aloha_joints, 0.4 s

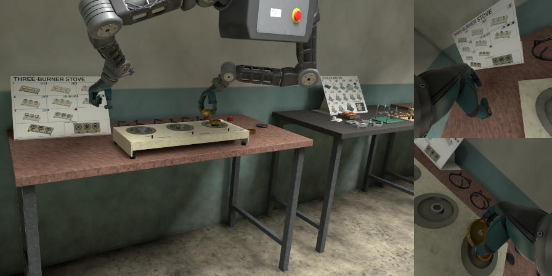R joints 5 32 -50 115 -6 -70 55, 403 -101 148, 0 -1 -100, 100 7 0, 66, tips 15 7 125, 24 87 125, 6 88 125, -10 42 56. L joints 28 70 -62 107 21 -53 82, 485 398 177, 0 -1 -100, -92 -39 0, 18, tips 17 -24 106, 17 -71 107, 6 -43 74, -10 -40 66. Torso joints 588. Base. Camera -907 965 490, 74 -61 -27, -62 -78 6
[0.488, 1.226, -1.085, 1.866, 0.362, -0.925, 1.434, 0.19, 0.017, -0.024, 0.106, 0.017, -0.071, 0.107, 0.006, -0.043, 0.074, -0.010, -0.040, 0.066, 0.084, 0.560, -0.869, 2.010, -0.105, -1.220, 0.964, 0.69, 0.015, 0.007, 0.125, 0.024, 0.087, 0.125, 0.006, 0.088, 0.125, -0.010, 0.042, 0.056, 0.588, 0.000, 0.000, 0.000]

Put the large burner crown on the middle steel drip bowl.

[0.488, 1.226, -1.084, 1.866, 0.364, -0.925, 1.433, 0.19, 0.017, -0.024, 0.106, 0.017, -0.071, 0.107, 0.006, -0.043, 0.074, -0.010, -0.040, 0.066, 0.247, 0.387, -0.999, 1.847, -0.020, -1.154, 0.770, 0.53, 0.017, 0.043, 0.118, 0.023, 0.069, 0.124, 0.006, 0.068, 0.121, -0.010, 0.042, 0.057, 0.587, 0.000, 0.000, 0.000]
